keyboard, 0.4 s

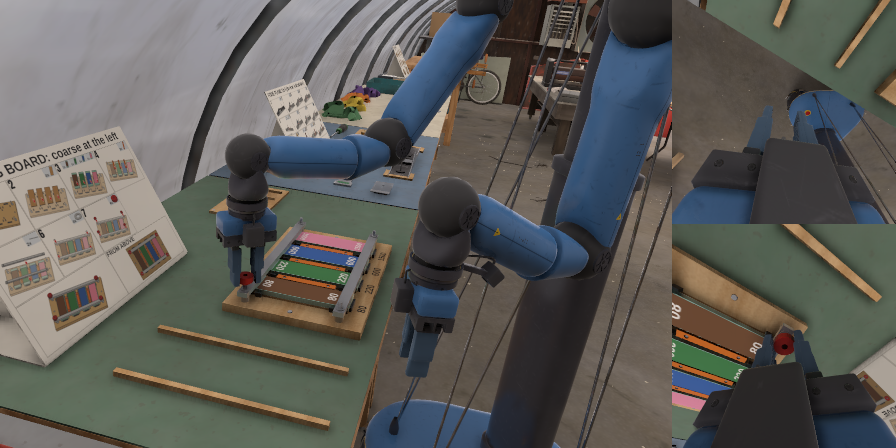R -123 460 832, 0 100 0, -88 0 -47, 29. L 147 436 592, -5 100 -3, -8 3 100, 32. Base. Camera 530, 3 38 92, 100 -9 0

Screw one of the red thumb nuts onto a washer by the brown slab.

R> f6 x29
